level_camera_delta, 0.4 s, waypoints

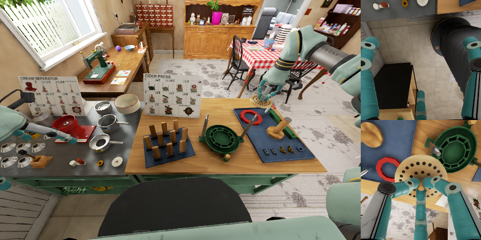R 409 354 479, 0 100 0, -98 0 18, 7, tips 0 -11 146, 10 6 146, -10 6 146. L -385 301 157, 0 100 0, 90 0 43, 142, tips 0 82 147, 71 -41 147, -71 -41 147. Base. Head -4 47. Camera 665, 1 73 68, 100 -1 0

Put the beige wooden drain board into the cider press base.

R506504500500500500516t500524484i470483475m530481474 L507499500500500500500 B468572538
